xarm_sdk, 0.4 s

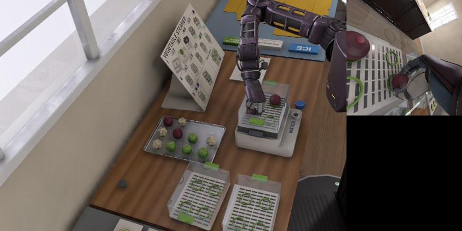R 386 13 133, 28 12 -95, -39 92 0, 31, tips 13 16 104, 20 59 105, 5 60 105, -8 35 47, -18 35 43. Base. Camera 539 998 1057, 9 -73 -67, -99 -1 -13
arm.set_servo_cartesian([385.6, 12.5, 132.7, 179.8, 17.8, -157.3])
arm.set_gripper_position(328)
arm.move_thumb(12.5, 15.6, 104.4)
arm.move_index(20.0, 59.0, 105.4)
arm.move_middle(5.0, 59.6, 104.7)
arm.move_ring(-8.0, 35.4, 47.2)
arm.move_little(-18.2, 34.8, 43.2)
base.move(0.0, 0.0, 0.0)

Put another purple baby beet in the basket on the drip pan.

arm.set_servo_cartesian([384.8, 12.4, 129.9, 179.9, 17.9, -157.3])
arm.set_gripper_position(176)
arm.move_thumb(13.0, 18.1, 103.9)
arm.move_index(19.5, 56.5, 104.9)
arm.move_middle(5.0, 58.1, 104.1)
arm.move_ring(-8.2, 34.8, 47.6)
arm.move_little(-17.6, 34.1, 43.0)
